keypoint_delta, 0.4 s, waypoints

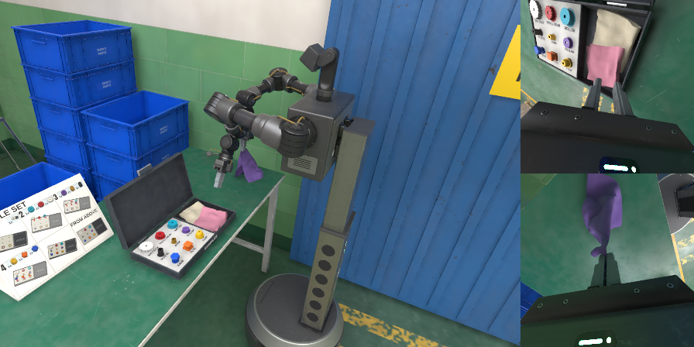R -29 843 1737, 0 100 0, 72 0 -69, 2. L -132 887 1408, -21 87 -45, 36 50 79, 22. Base. Camera 1845, 4 50 87, 100 -8 0

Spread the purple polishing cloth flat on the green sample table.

R500431489506500499495500501 B500500500
